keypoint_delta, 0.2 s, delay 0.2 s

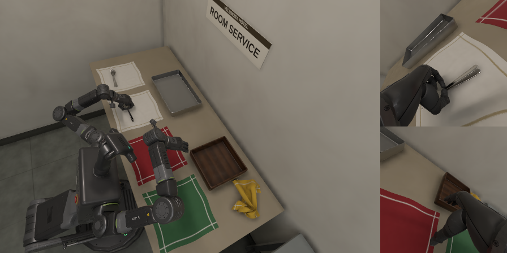R -10 937 488, 0 100 0, 95 0 32, 96, tips 15 -12 123, 21 106 124, 4 106 125, -13 107 122, -28 104 102. L -343 1058 845, 0 100 0, -89 0 -46, 0, tips 18 -36 107, 20 -53 108, 6 -45 64, -10 -43 57, -22 -42 52. Base. Camera 1875, 7 82 56, 100 -8 0

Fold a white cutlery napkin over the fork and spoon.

R500500500499500500499500500 L500500500491499495509499505t499509500i499488500m500501505r500500504l500502502
